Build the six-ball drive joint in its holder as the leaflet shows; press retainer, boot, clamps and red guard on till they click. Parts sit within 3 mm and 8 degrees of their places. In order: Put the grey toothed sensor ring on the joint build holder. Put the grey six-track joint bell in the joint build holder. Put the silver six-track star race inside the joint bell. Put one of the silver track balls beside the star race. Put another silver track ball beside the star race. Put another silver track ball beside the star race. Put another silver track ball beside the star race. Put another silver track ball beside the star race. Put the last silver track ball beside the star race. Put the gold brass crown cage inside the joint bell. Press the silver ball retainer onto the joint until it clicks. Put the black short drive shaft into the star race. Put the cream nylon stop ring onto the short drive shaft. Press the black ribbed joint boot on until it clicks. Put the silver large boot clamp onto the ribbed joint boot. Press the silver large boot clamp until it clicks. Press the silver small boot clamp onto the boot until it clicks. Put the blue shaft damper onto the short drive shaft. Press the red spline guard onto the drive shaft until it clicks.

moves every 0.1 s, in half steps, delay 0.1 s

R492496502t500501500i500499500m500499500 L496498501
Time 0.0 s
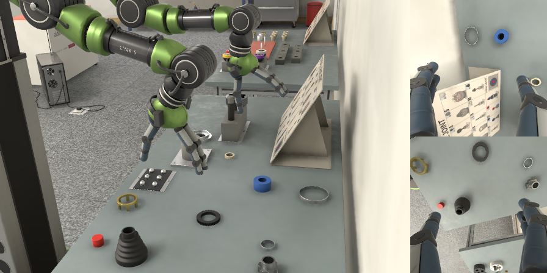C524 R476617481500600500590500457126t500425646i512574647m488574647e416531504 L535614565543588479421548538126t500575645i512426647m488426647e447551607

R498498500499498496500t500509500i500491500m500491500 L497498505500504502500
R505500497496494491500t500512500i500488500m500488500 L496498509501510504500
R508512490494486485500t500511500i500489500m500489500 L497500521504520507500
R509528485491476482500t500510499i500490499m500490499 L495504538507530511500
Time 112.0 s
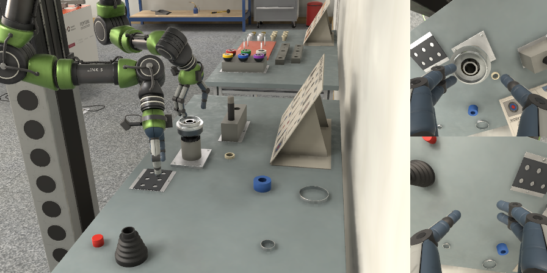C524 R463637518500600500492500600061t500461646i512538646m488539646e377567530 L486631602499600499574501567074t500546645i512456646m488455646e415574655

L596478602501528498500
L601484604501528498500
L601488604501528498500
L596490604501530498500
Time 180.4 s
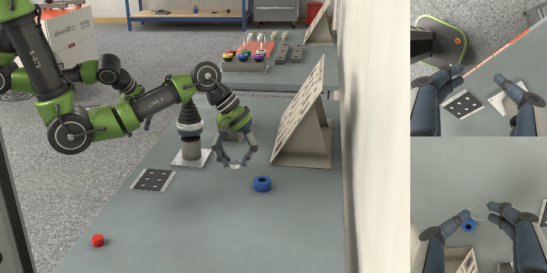C524 R513637521501600500403501526029t500477645i512523646m488523647e416601498 L436651609500600500584500554050t500535646i512467647m488467647e335596599

R454422619500488500500
R454422621502488500500
R452424619502488501500
R450426620500488502500
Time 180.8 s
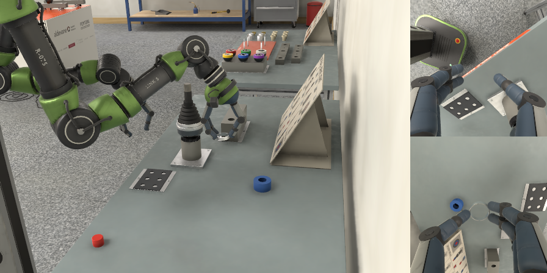C524 R506625539501600499402501519029t500477645i512523646m488523647e418601503 L436651609500600500584500554050t500535646i512467647m488467647e335596599

R450428620500488502500t500503500m500497499
R448430622500486502500
R448432622500486502500
R447434623500486502500
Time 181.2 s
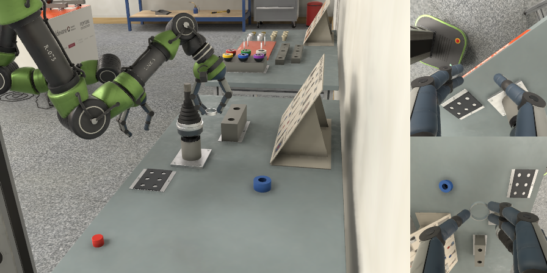C524 R498612561500600500401500512029t500477646i512523646m488522646e423598513 L436651609500600500584500554050t500535646i512467647m488467647e335596599

R445438623500488500500
R443440624502488500500
R441446624502486500500
R442456622502486501500
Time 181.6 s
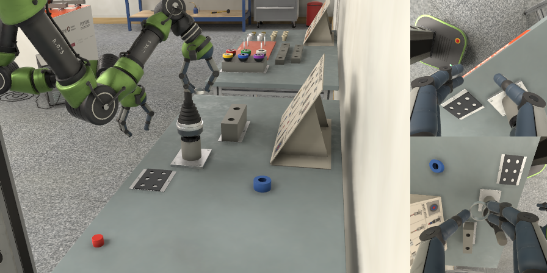C524 R490603580501600500400501505029t500477646i512523646m488522646e425593525 L436651609500600500584500554050t500535646i512467647m488467647e335596599

R444468613500486502500
R457490589
R468508562500492500500
R482514534
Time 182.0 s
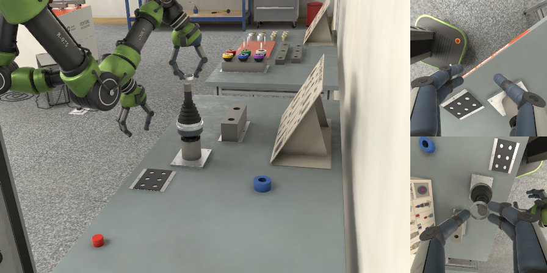C524 R483600595500600499400500499029t500477646i512523646m488522646e425590533 L436651609500600500584500554050t500535646i512467647m488467647e335596599

hold
hold
hold
hold
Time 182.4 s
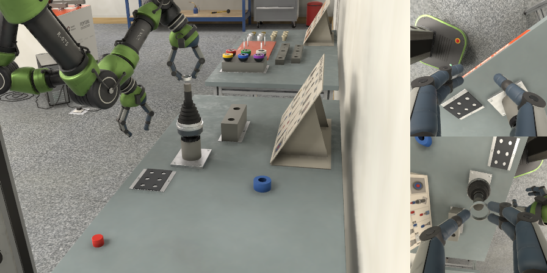C524 R481602598500600500400500497029t500477646i512523646m488522646e425589534 L436651609500600500584500554050t500535646i512467647m488467647e335596599

hold
R499498496
hold
R500498494
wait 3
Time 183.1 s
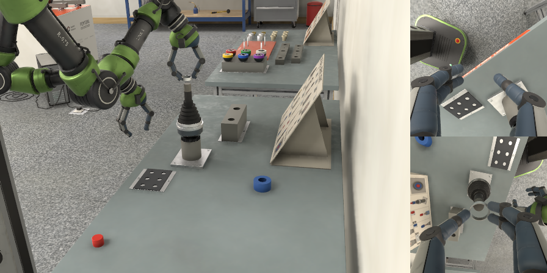C524 R482602598500600500400500498029t500477646i512523646m488522646e425589534 L436651609500600500584500554050t500535646i512467647m488467647e335596599

hold
R498516499
R500534498
R500564498
R500582498
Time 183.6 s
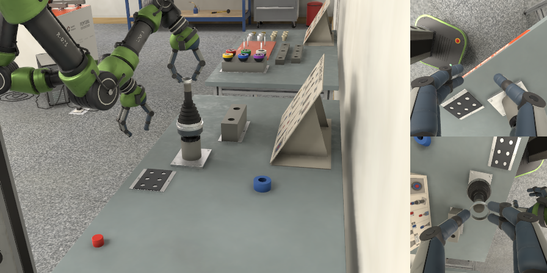C524 R482605598500600500400500498029t500477646i512523646m488522646e424590533 L436651609500600500584500554050t500535646i512467647m488467647e335596599

R500582498
R498566499502500500500
R498542499
hold
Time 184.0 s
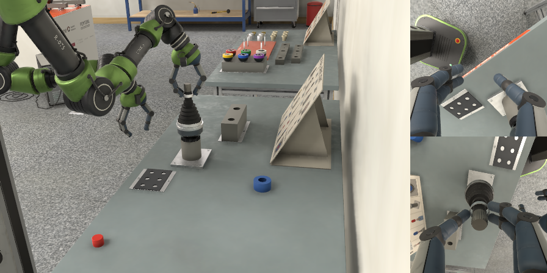C524 R482616598500600500400500498029t500477646i512523646m488522646e422592530 L436651609500600500584500554050t500535646i512467647m488467647e335596599

hold
hold
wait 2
R499502496
R499508496
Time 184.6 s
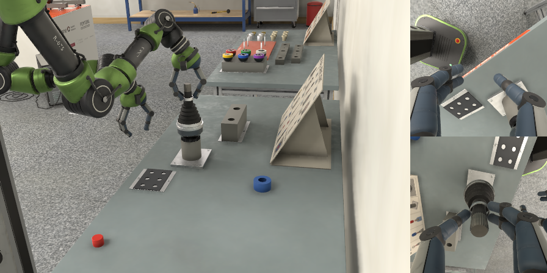C524 R482618598500600500400500498029t500477646i512523646m488522646e421593529 L436651609500600500584500554050t500535646i512467647m488467647e335596599

R499512496
R499514496
R497512497
R498512499
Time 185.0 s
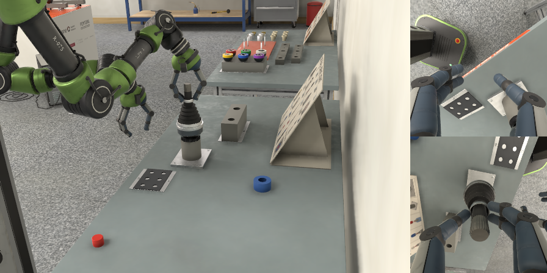C524 R482620598500600500400500498029t500477646i512523646m488522646e421593528 L436651609500600500584500554050t500535646i512467647m488467647e335596599

R498508499
hold
hold
hold
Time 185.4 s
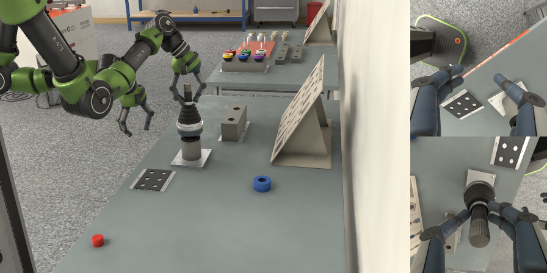C524 R482622598500600500400500498029t500477646i512523646m488522646e421594528 L436651609500600500584500554050t500535646i512467647m488467647e335596599

Rt500503499i500498499m500498499
Rt500501500i500499500m500499500
Rt500499500i500501500m500501500
Rt500498500i500502500m500502500
Rt500498500i500502500m500502500
hold
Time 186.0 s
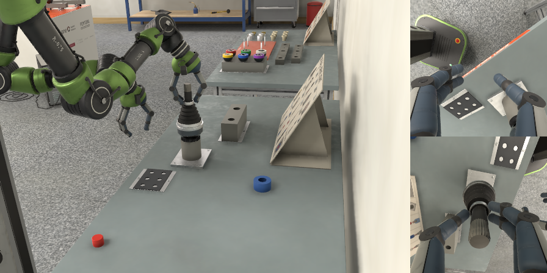C524 R482622598500600500400500498032t500475646i512524646m488524646e421594528 L436651609500600500584500554050t500535646i512467647m488467647e335596599

Rt500499500i500500501
Rt500499500i500499500
Ri500499500
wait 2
Rt500506500i500495500m500496500
hold
Ri500495500m500496500
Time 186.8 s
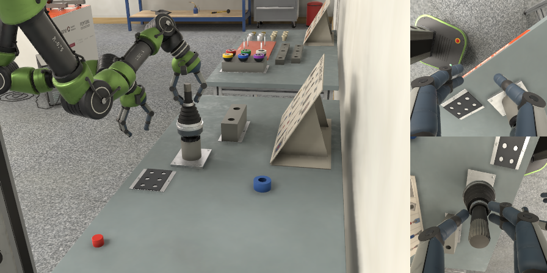C524 R482622598500600500400500498029t500477646i512522647m488523646e421594528 L436651609500600500584500554050t500535646i512467647m488467647e335596599

Rt500506498i500496499m500496499
R500502498
R500508498t500506498i500495498m500496499
R500514498i500495499
R497518497
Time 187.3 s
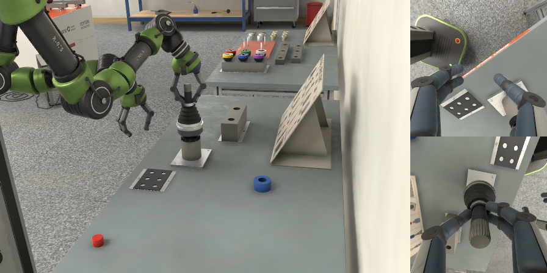C524 R482622598500600500400500498022t500481645i512520646m488519646e421594528 L436651609500600500584500554050t500535646i512467647m488467647e335596599

R497524497t500504499
R497528497
R499530496
Ri500495499
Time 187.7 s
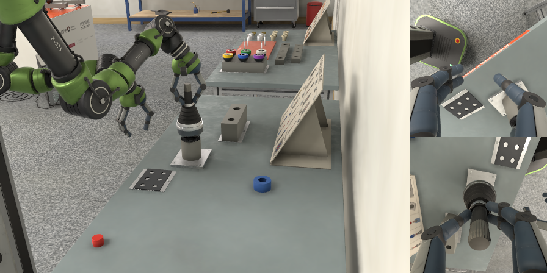C524 R482623598501600501400501498023t500480645i512521646m488519646e421594527 L435651609500600500584500554050t500535646i512467647m488467647e335596599

R499522496
R499512496t500507498
R499504496t500509498i500492499m500495499
R499496496t500510497m500494499
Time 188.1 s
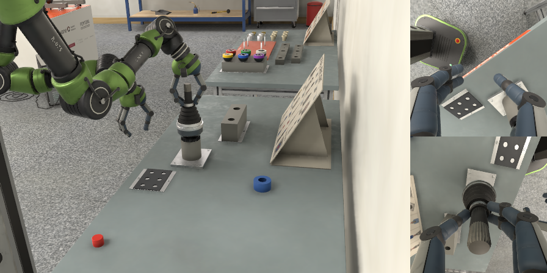C524 R482623598500600500400500497027t500478645i512522646m488521646e421594527 L435651609500600500584500554050t500535646i512467647m488467647e335596599

R499494496t500511497i500491499
Ri500490498m500493498
Rt500511497i500488497m500491498
hold
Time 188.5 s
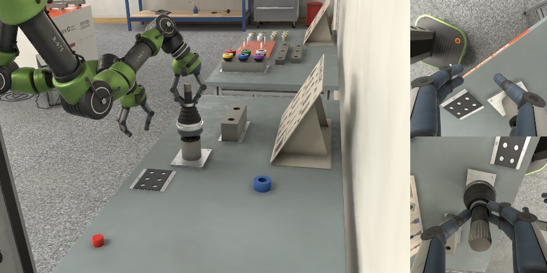C524 R482623598500600500400500497025t500480645i512522647m488521646e421594528 L436651609500600500584500554050t500535646i512467647m488467647e335596599

Rt500508497i500490497m500493498
R499500496t500505499i500493498m500496499
hold
Rt500503499i500496499m500498499
Rt500501500i500499500m500499500
Rt500499500i500501500m500501500
Rt500498500i500502500m500502500
Rt500497500i500503500m500503500
hold
Ri500501500
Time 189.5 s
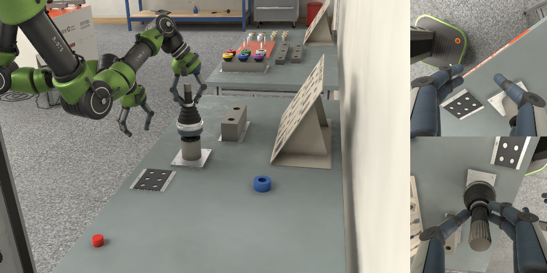C524 R482623598500600500400500498032t500476646i512525647m488524647e421594527 L436651609500600500584500554050t500535646i512467647m488467647e335596599

hold
R498500499
R498504499
R498506499
Ri500499500
Rt500499500
hold
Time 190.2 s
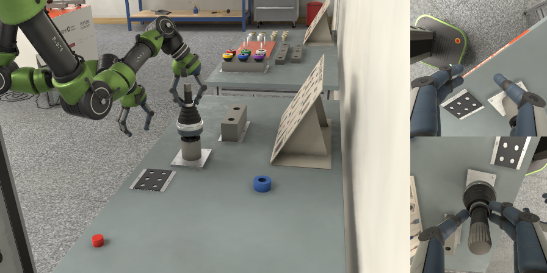C524 R482624598500600500400500498032t500475646i512525647m488524647e420594527 L436651609500600500584500554050t500535646i512467647m488467647e335596599

hold
Rt500505500i500493499m500495500
hold
Rt500505500m500499500
Rt500503499i500497499m500498499
Rt500505498i500496499m500497499
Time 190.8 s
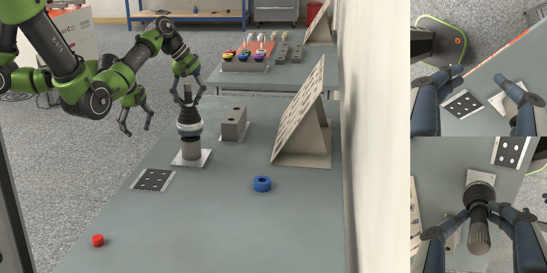C524 R482623598500600500400500498030t500477646i512523647m488523647e420594527 L436651609500600500584500554050t500535646i512467647m488467647e335596599

Ri500495498m500496499
R500496498
R500492498
R500488498
R500484498
R500484498
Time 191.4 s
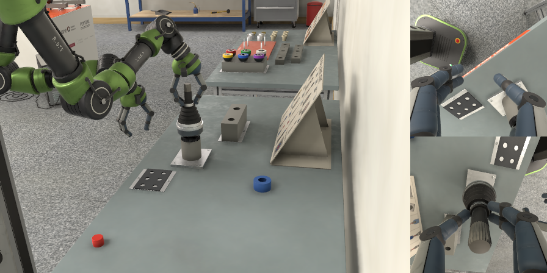C524 R482623598500600500400500498028t500478645i512523647m488523647e421594527 L436651609500600500584500554050t500535646i512467647m488467647e335596599

R497488497i500495499m500496499
hold
Ri500498500m500499500
hold
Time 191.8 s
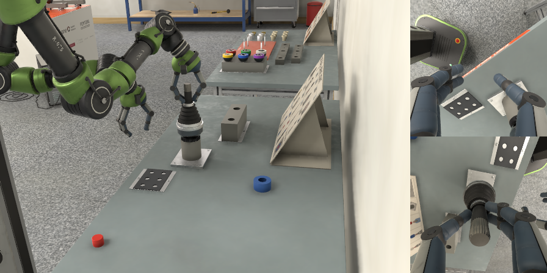C524 R482621598500600500400500498021t500481645i512519646m488519646e421594528 L436651609500600500584500554050t500535646i512467647m488467647e335596599

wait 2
Rt500501500i500500499
Rt500498500i500502500m500502500
Rt500497500i500503500m500503500
Rt500495500i500505500m500505500
Rt500490500i500510500m500510500
Rt500483501i500517501m500516501
Rm500514501
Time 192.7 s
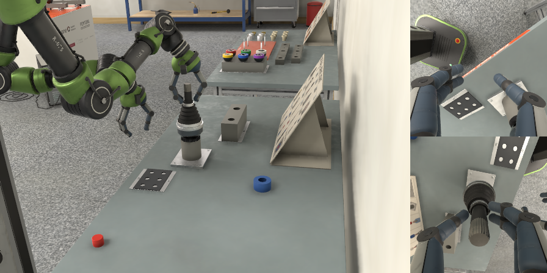C524 R482621598500600500400500498042t500470645i512529646m488529646e421594528 L436651609500600500584500554050t500535646i512467647m488467647e335596599

hold
Rt500496500m500504500
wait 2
R500490498
R500472498
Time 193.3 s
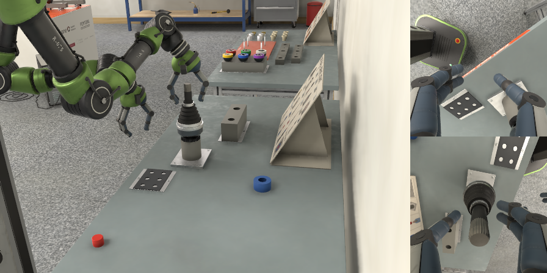C524 R482621598500600500400500498061t500460645i512538647m488538647e421594528 L436651609500600500584500554050t500535646i512467647m488467647e335596599

R499466486
R495472464
R496498435
R501528405
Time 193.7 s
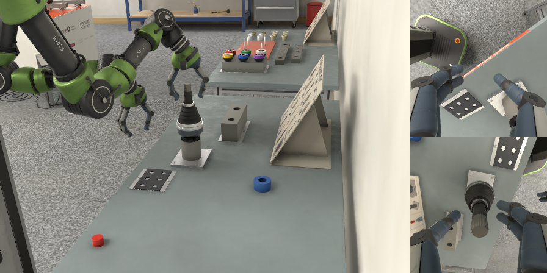C524 R482617596500600500400500498061t500460645i512538647m488538647e421593528 L436651609500600500584500554050t500535646i512467647m488467647e335596599

R516550383
R538560373
R561560375
R580556383
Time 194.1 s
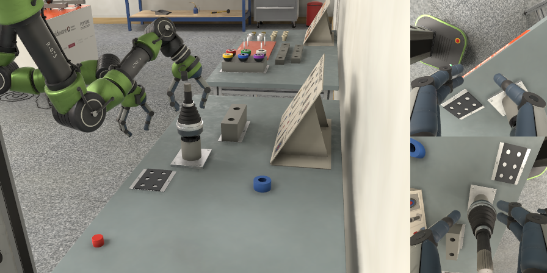C524 R485624578500600500400500497061t500460645i512538647m488538647e416599513 L436651609500600500584500554050t500535646i512467647m488467647e335596599

R595554393
R607552401
R616554411
R620558420
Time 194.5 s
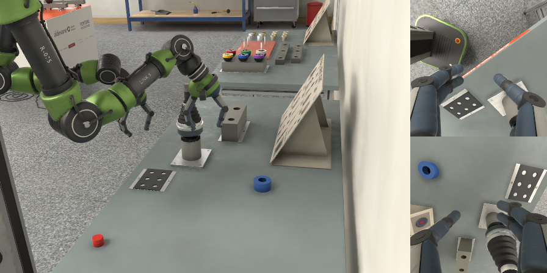C524 R500633562499600500400499497061t500460645i512538647m488538647e419600508 L436651609500600500584500554050t500535646i512467647m488467647e335596599

R621566432
R621574440
R620582451
R613588459
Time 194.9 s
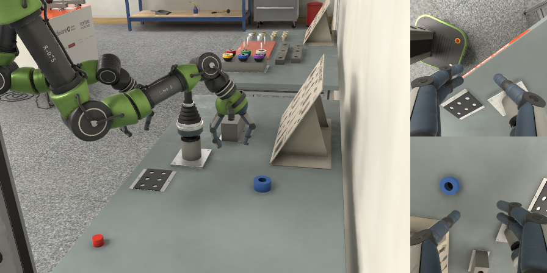C524 R516642552499600500400499498061t500460645i512538647m488538647e425598508 L436651609500600500584500554050t500535646i512467647m488467647e335596599

R597586467
R573574477
R546554486
hold
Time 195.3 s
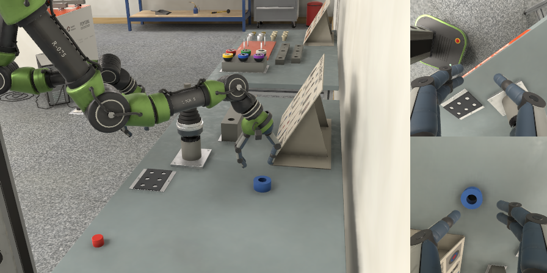C524 R533656546499600500400499498061t500460645i512538647m488538647e438593510 L436651609500600500584500554050t500535646i512467647m488467647e334596599

hold
hold
hold
hold
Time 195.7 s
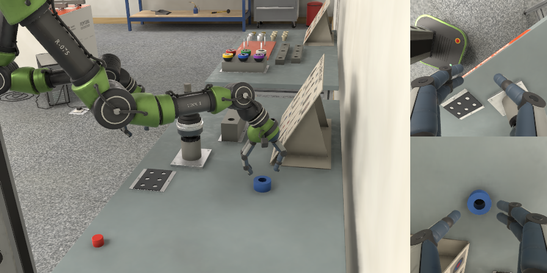C524 R535659546500600500400500498061t500460645i512538647m488538647e439592510 L436651609500600500584500554050t500535646i512467647m488467647e334596599

hold
hold
R498500500
R499498502
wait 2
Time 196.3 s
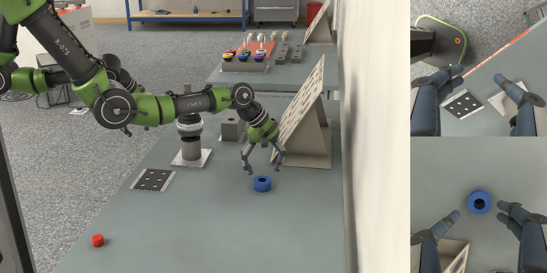C524 R535659546500600500400500498061t500460645i512538647m488538647e439592510 L436651609500600500584500554050t500535646i512467647m488467647e334596599

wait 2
R497510497500502500500
R497524497
R497542495
R497552497
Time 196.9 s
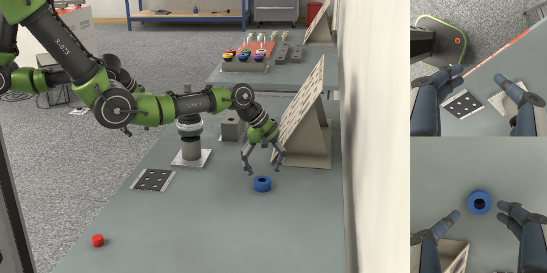C524 R535660546500600500400500498061t500460645i512538647m488538647e440592511 L436651609500600500584500554050t500535646i512467647m488467647e334596599

R497550497
R498540499
R498524499
hold
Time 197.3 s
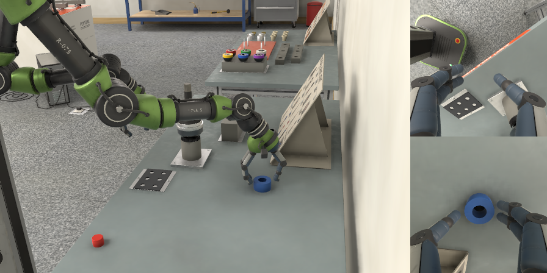C524 R535668546500600500400500498061t500460645i512538647m488538647e441591511 L436651609500600500584500554050t500535646i512467647m488467647e334596599

hold
hold
hold
Rt500505500i500495500m500495500
hold
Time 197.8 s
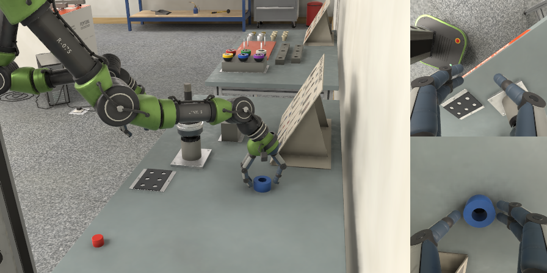C524 R535669546500600500400500498059t500461645i512537647m488537647e441591511 L436651609500600500584500554050t500535646i512467647m488467647e334596599

Rt500505500i500495500m500495500
Rt500505500i500495500m500494500
Rt500505500i500495500m500494500
Rt500505500i500495500m500494500
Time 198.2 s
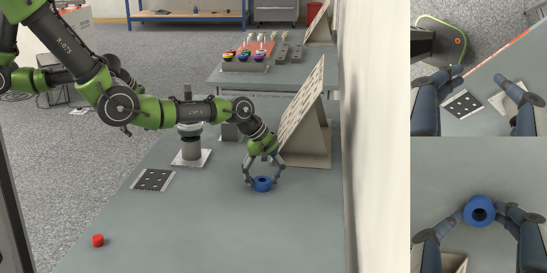C524 R535669546500600500400500498047t500468646i512532647m488531647e441591511 L436651609500600500584500554050t500535646i512467647m488467647e334596599

Rt500502500i500499500m500498500
Rt500506499i500495499m500495499
Rt500512497i500490498m500490497
Rt500517495i500486497m500486496
R498488499
R496470501t500517495i500486496m500486496
R487440507
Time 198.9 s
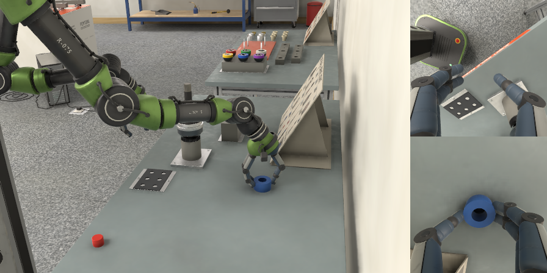C524 R535669546500600500400500498042t500470645i512530647m488529647e441591511 L436651609500600500584500554050t500535646i512467647m488467647e334596599

R474410519500498500500
R455388534
R442378548
R430378557500498500500
